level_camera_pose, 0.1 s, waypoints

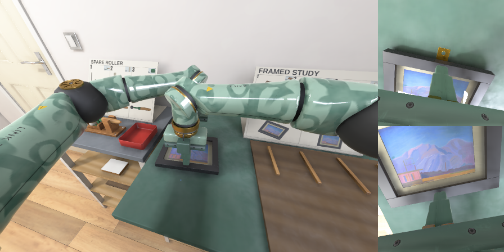R -9 322 264, 0 100 -1, 99 0 -15, 0. L 14 323 407, 0 100 1, 99 1 -15, 0. Base. Camera 368, 0 58 81, 100 0 0
R498581316500600499599500485000 L503581352500600501599501485000 B500500500

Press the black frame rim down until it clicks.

R498582316500600500599500484000 L503582351499600501599501483000
